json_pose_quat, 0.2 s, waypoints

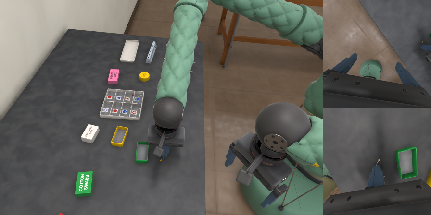R 849 -211 12, 0 0 -100, 82 -58 0, 0. L 789 44 186, 0 0 -100, 0 -100 0, 110. Camera 1123 148 721, -39 -56 -73, -84 53 4
{"right": {"position": [0.849, -0.211, 0.012], "rotation": [0.000, 0.888, 0.459, -0.001], "gripper": 0.000}, "left": {"position": [0.789, 0.044, 0.186], "rotation": [0.001, -1.000, 0.000, 0.001], "gripper": 0.110}}

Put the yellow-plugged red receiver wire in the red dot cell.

{"right": {"position": [0.848, -0.211, 0.018]}}
